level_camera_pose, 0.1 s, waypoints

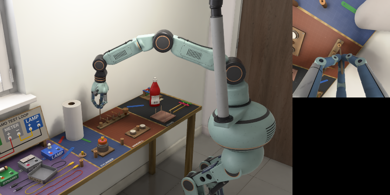R -253 883 1790, -7 100 2, -77 -6 63, 0, tips 0 -8 146, 6 4 146, -6 4 146. Camera 1021, 0 42 91, 100 0 0
R437721697493600502423494563000t500500500i500500500m500500500

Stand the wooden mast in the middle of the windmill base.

R438721697492600502422493563000t500511494i485491490m515491490
